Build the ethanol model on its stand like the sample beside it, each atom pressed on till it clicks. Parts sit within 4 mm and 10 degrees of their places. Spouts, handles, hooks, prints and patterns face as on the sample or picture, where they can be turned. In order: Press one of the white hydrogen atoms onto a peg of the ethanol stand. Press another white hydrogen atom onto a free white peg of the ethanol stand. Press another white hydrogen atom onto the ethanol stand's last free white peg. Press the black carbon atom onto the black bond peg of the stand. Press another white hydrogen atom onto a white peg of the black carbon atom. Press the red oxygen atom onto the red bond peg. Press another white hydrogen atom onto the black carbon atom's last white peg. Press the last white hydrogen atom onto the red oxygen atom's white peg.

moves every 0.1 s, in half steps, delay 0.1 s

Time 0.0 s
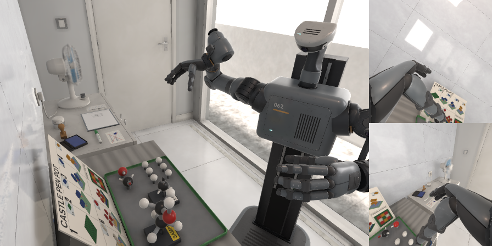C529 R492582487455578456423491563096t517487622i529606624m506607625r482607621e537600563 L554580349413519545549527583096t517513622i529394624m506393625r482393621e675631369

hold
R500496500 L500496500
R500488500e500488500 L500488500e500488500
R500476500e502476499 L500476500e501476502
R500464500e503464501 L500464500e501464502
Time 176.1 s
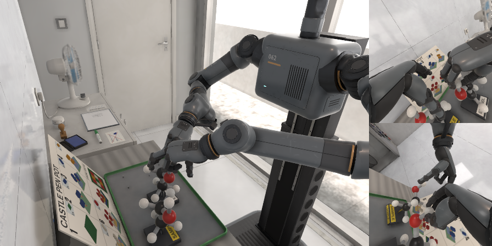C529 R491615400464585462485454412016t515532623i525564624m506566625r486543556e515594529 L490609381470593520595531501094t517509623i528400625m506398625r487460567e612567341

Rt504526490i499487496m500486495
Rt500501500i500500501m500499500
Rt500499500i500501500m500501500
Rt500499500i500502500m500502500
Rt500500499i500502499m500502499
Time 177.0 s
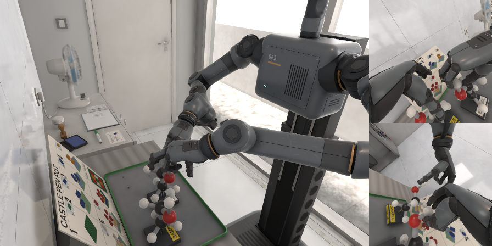C529 R491615400464585462485455412031t516524623i526571624m506573625r487542558e515594529 L490609381470593520595531501094t517509623i528400625m506398625r487460567e612567341

Rt501498501r500499506
R503492503
R510478509r500499504
R508466520t500495500i501506500m500505500
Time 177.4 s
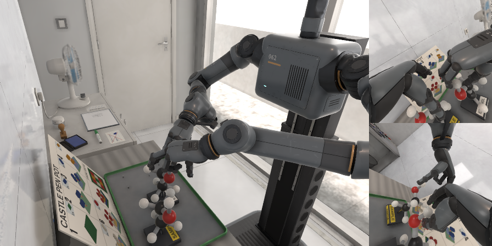C529 R492614400464585462485455412037t517520624i526573624m506573624r487541565e515594530 L490609381470593520595531501094t517509623i528400625m506398625r487460567e612567341

R502460536500502500500t500489500i501512500m500511500
R487466557502504499500t500484500i502516500m500516500r500500501
R467476578t500485500i501514500m500514500
R457484585501502497500m500509500e511434580
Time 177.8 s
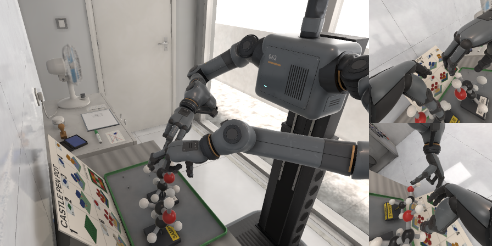C529 R490606410463585463484455412062t517508624i527586625m506586625r487541566e514588537 L490609381470593520595531501094t517509623i528400625m506398625r487460567e612567341

R458486577e514434572
R468488560500498500500e514444557
R481490542499496503500e514456540
R489492526
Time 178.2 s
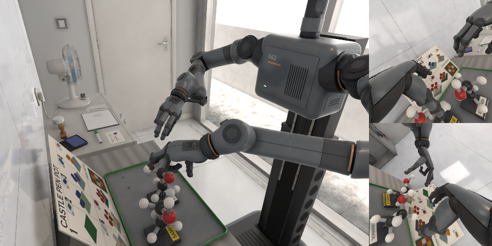C529 R482604425464585463484455412074t516501624i528592624m506592625r487541567e517575552 L490609381470593520595531501094t517509623i528400625m506398625r487460567e612567341

R493494516 L500500500
R497496508500500500500
R499498503
hold
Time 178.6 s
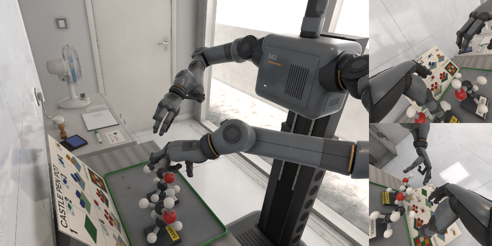C529 R481602428463585462485454412075t516501624i528592624m506592625r487541567e519570556 L490609381470593520595531501094t517509623i528400625m506398625r487460567e612567341

hold
hold
hold
hold
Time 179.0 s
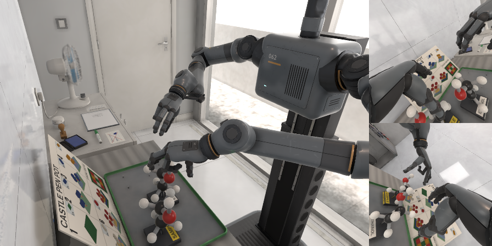C529 R481603428463585462485455412075t516501624i528592624m506592625r487541567e519570556 L490609381470593520595531501094t517509623i528400625m506398625r487460567e612567341

hold
hold
hold
hold
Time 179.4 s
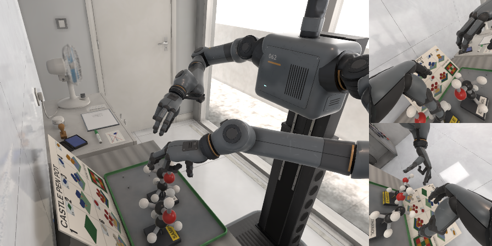C529 R481603428463585462485455412075t516501624i528592624m506592625r487541567e519570556 L490609381470593520595531501094t517509623i528400625m506398625r487460567e612567341

done
